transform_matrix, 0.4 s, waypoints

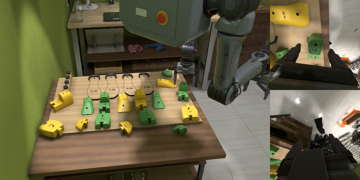R 425 -276 162, 0 0 -100, 0 -100 0, 94. L 350 94 98, 0 0 -100, 52 -86 0, 94. Base. Camera -768 -568 892, 61 57 -55, 68 -73 -1
right matrix: 1.000 0.000 0.000 0.425 0.000 -1.000 0.000 -0.276 0.000 0.000 -1.000 0.162; gripper: 0.094
left matrix: 0.856 0.517 0.002 0.350 0.517 -0.856 0.003 0.094 0.003 -0.001 -1.000 0.098; gripper: 0.094
base: 0.000 0.000 0.000

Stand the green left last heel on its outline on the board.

right matrix: 1.000 -0.001 0.000 0.425 -0.001 -1.000 0.000 -0.277 0.000 0.000 -1.000 0.162
left matrix: 0.856 0.517 0.002 0.349 0.517 -0.856 0.003 0.095 0.003 -0.001 -1.000 0.046; gripper: 0.068
